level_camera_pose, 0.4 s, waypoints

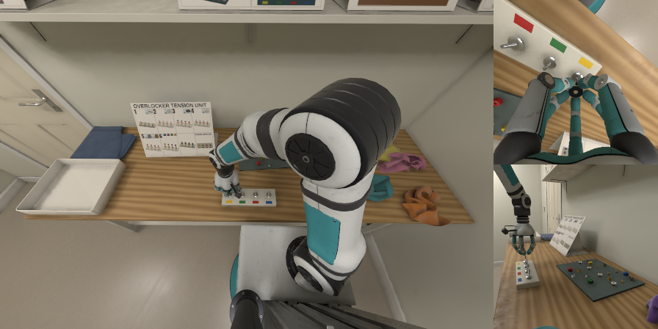R -81 693 338, 0 100 0, -92 0 39, 23, tips 0 -20 146, 18 -6 146, 12 16 145, -12 15 146, -19 -6 146. Camera 782, 0 82 57, 100 0 0
R480673334500600500408500539023t500500500i500500500m500500500r500500500l500500500

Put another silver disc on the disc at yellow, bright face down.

R479674334500600500408500539019t500501499i496501498m499499500r501497499l503501498
